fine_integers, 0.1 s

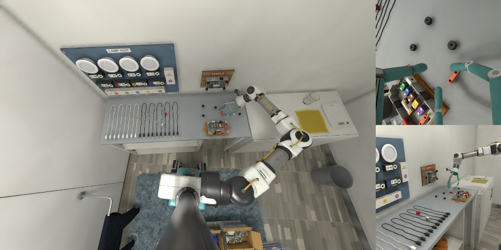R 612 -223 65, -11 60 -79, 13 -78 -61, 48, tips 0 -30 199, 27 15 199, -27 16 199. Base. Camera 106 1 1045, 34 4 -94, 10 -99 0
61209,-22305,6475,-24824,-2109,863,4841,0,-3015,19946,2658,1542,19938,-2667,1571,19925,0,0,0

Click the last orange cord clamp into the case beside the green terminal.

61211,-21647,6755,-29486,-2646,279,4850,0,-3020,19943,2674,1555,19940,-2662,1556,19918,-13,-2,-6
